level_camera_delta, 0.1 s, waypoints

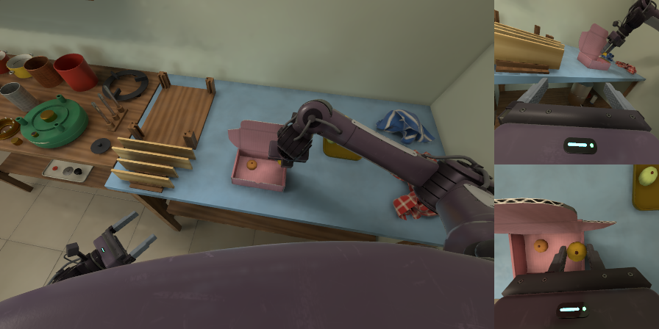R 124 622 381, 5 94 35, 99 0 -12, 39. L -315 666 167, 68 7 73, 71 -26 -65, 110. Base. Camera 718, 0 87 50, 100 0 0

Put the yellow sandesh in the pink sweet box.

R458554516500505501495 L500500500500500500500 B499500500
